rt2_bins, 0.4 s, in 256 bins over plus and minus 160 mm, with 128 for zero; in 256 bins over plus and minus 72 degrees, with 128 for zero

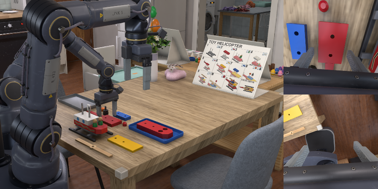R 385 -203 357, 0 0 -100, 0 -100 0, 110. L 517 324 31, 0 0 -100, -96 -26 0, 81. Base. Camera -161 -1186 693, 47 82 -32, 87 -50 0

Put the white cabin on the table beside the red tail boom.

0 128 128 128 128 128 128 0 112 122 185 128 128 128 68 128 128 128
